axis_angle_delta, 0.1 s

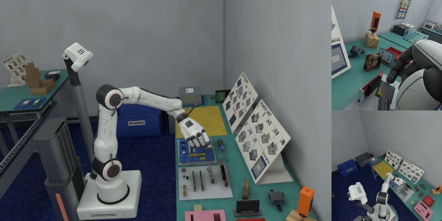R 569 133 135, 44 -17 -88, 27 -91 31, 17, tips 24 39 154, 24 92 156, 9 63 92, -14 60 81, -31 58 74. Base. Camera 460 -1164 1048, -6 89 -46, 100 3 -9

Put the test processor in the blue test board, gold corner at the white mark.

position: -0.1 6.0 -0.5; rotation: -0.42 0.12 0.90 17.0; gripper: 0.2; thumb: 0.0 0.4 -0.1; index: 0.1 -0.4 -0.1; middle: 0.0 -0.1 0.1; ring: 0.0 0.0 0.0; little: 0.1 0.0 0.1
base: 0.0 0.0 0.0
